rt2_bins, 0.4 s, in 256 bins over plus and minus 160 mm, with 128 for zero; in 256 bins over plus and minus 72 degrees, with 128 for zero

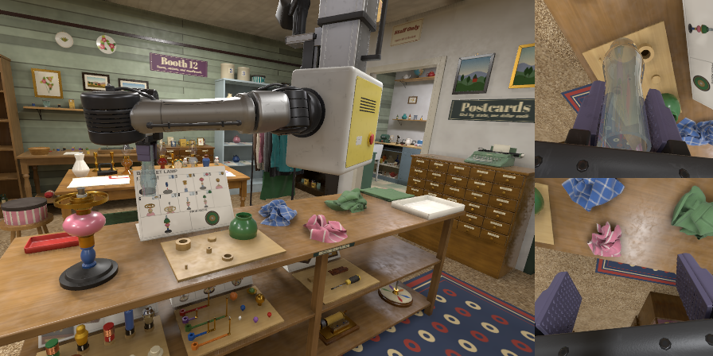R 351 -434 586, 0 0 -100, 0 -100 0, 94. L 487 346 377, 0 0 -100, 59 -81 1, 36. Base. Camera -319 811 524, 56 -80 -23, -81 -58 6

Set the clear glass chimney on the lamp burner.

0 128 128 128 128 128 128 0 155 193 162 128 128 128 176 128 128 128
